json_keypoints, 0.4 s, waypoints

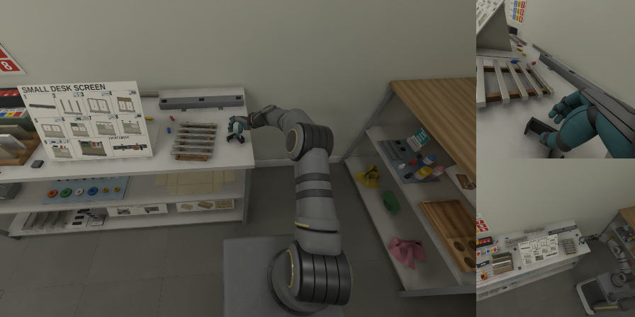R 640 138 33, -13 43 -89, 88 47 10, 25, tips 12 21 105, 18 58 106, 4 58 105. Base. Camera 14 154 694, 59 -4 -81, -6 -100 0
{"arm": {"points": [655.2, 86.7, 140.0, 620.3, 127.9, 30.5, 659.4, 148.9, 35.1], "thumb": [12.3, 20.8, 104.7], "index": [18.1, 57.9, 105.7], "middle": [3.8, 58.1, 105.1]}, "base": [0.0, 0.0, 0.000]}

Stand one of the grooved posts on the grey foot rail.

{"arm": {"points": [663.2, 97.5, 189.5, 632.8, 151.1, 81.7, 692.6, 168.2, 91.8], "thumb": [12.3, 11.3, 104.7], "index": [17.2, 67.2, 105.7], "middle": [3.8, 67.4, 106.0]}, "base": [-0.1, -0.1, 0.000]}
